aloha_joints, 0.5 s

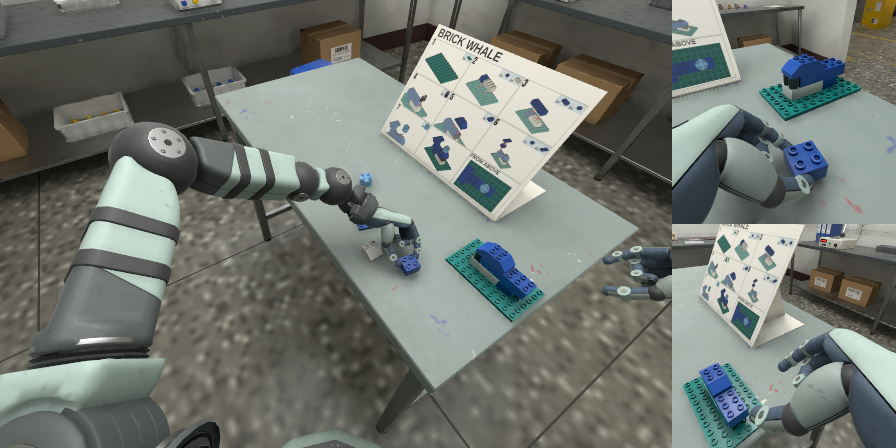R joints 157 90 41 123 48 -6 -23, 470 -275 951, 14 70 -70, 98 -20 0, 28, tips 12 11 104, 13 67 105, 5 37 62, -8 34 55. L joints 108 26 41 86 -11 -35 -30, 499 2 825, -52 -49 -70, -68 73 0, 17, tips 13 -18 104, 13 -59 105, 5 -37 56, -8 -34 51. Torso joints 602. Base. Camera 128 23 1332, 62 21 -76, 32 -95 0
[1.892, 0.447, 0.710, 1.500, -0.196, -0.615, -0.529, 0.21, 0.013, -0.018, 0.104, 0.013, -0.059, 0.105, 0.005, -0.037, 0.056, -0.008, -0.034, 0.051, 2.732, 1.571, 0.723, 2.139, 0.846, -0.104, -0.404, 0.34, 0.012, 0.011, 0.104, 0.013, 0.067, 0.105, 0.005, 0.037, 0.062, -0.008, 0.034, 0.055, 0.602, 0.000, 0.000, 0.000]

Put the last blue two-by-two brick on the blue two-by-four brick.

[1.979, 0.316, 0.818, 1.525, -0.122, -0.484, -0.342, 0.02, 0.013, -0.023, 0.104, 0.013, -0.054, 0.105, 0.005, -0.037, 0.056, -0.008, -0.035, 0.050, 2.732, 1.573, 0.724, 2.139, 0.848, -0.104, -0.407, 0.34, 0.012, 0.011, 0.104, 0.012, 0.067, 0.105, 0.005, 0.037, 0.061, -0.008, 0.034, 0.055, 0.602, 0.000, 0.000, 0.000]
